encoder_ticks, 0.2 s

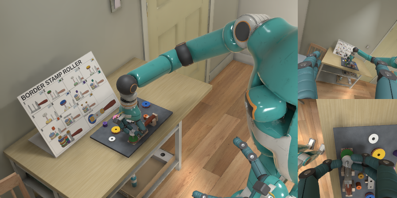R joints 31 54 -18 98 56 -96 84, 431 -371 50, -1 -1 -100, 54 -84 0, 18, tips 0 -19 129, 12 15 131, -12 16 131. L joints 16 44 17 132 -72 58 -100, 389 162 392, 38 -92 -7, -83 -37 43, 126, tips 0 75 145, 12 -74 147, -12 -74 147. Torso joints 461. Base. Camera 689 583 993, -26 -74 -62, -93 37 -5
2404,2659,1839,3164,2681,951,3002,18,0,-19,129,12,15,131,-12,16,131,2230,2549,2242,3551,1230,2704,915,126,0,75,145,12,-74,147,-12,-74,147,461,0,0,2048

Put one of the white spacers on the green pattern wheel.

2399,2647,1828,3145,2666,972,2992,3,0,-16,127,12,12,129,-12,12,128,2230,2549,2242,3551,1230,2704,915,126,0,75,145,12,-74,147,-12,-74,147,461,0,0,2048
